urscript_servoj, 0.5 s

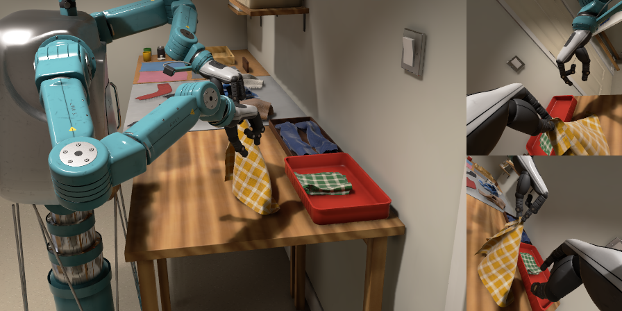R joints 11 68 -5 134 62 -48 12, 447 -245 191, 28 19 -94, 77 53 34, 17, tips 15 25 124, 16 69 126, 6 44 74. L joints 111 15 -104 119 39 -59 87, 447 -92 230, 24 -19 -95, -73 61 -30, 0, tips 14 -37 125, 17 -51 125, 7 -45 63. Torso joints 295. Base. Camera 193 -1321 603, 18 91 -37, 98 -21 -3
servoj([0.1929, 1.1852, -0.0902, 2.3435, 1.0850, -0.8362, 0.2096]) # right
rq_move(211) # right
set_thumb([0.015, 0.025, 0.124]) # right
set_index([0.016, 0.069, 0.126]) # right
set_middle([0.006, 0.044, 0.074]) # right
servoj([1.9386, 0.2570, -1.8185, 2.0750, 0.6735, -1.0219, 1.5157]) # left
rq_move(255) # left
set_thumb([0.014, -0.037, 0.125]) # left
set_index([0.017, -0.051, 0.125]) # left
set_middle([0.007, -0.045, 0.063]) # left
set_torso([0.295])
set_base([0.000, 0.000, 0.0000])

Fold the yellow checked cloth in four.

rq_move(210) # right
set_thumb([0.015, 0.024, 0.124]) # right
set_index([0.015, 0.069, 0.126]) # right
servoj([2.0152, 0.3233, -1.7498, 2.1265, 0.7418, -1.1199, 1.5378]) # left
set_thumb([0.016, -0.054, 0.120]) # left
set_index([0.019, -0.038, 0.120]) # left
